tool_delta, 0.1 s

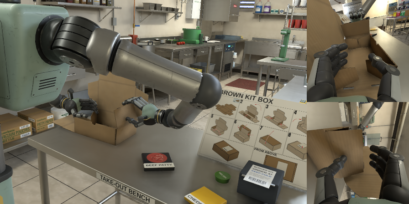R -89 400 1143, -86 6 51, -6 -100 3, 58, tips 0 -38 145, 23 38 146, 0 38 147, -23 38 147. L -286 456 1264, 86 6 -50, -50 25 -83, 52, tips 0 36 145, 23 -34 147, 0 -34 146, -23 -35 147. Base. Camera 546, 1 30 96, 100 -5 0

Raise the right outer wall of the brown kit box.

R499498501500500500503t500498500i500501500m500500500r500501500 L487506498500500498506t500506501i500500500m500500500r500501500 B500500500
